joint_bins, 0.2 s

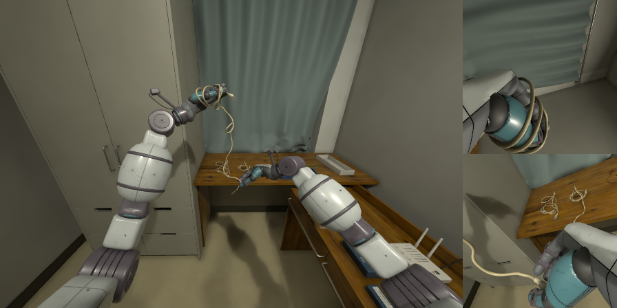R joints 66 32 -35 91 68 -65 61, 823 -56 347, -11 81 -57, 97 -4 -24, 24, tips 22 36 153, 30 80 155, 6 80 155. L joints 70 14 -11 96 81 -43 76, 805 34 769, -8 -91 41, -100 9 0, 0, tips 14 -49 154, 30 -59 154, 5 -62 155. Torso joints 519. Base. Head 0 23. Camera 179 0 769, 92 0 -39, 0 -100 0

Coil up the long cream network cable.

135 128 123 127 123 116 137 51 128 128 128 128 128 128 128 128 128 128 128 128 128 128 128 128 0 128 128 128 128 128 128 128 128 128 128 128 128 128 128 128
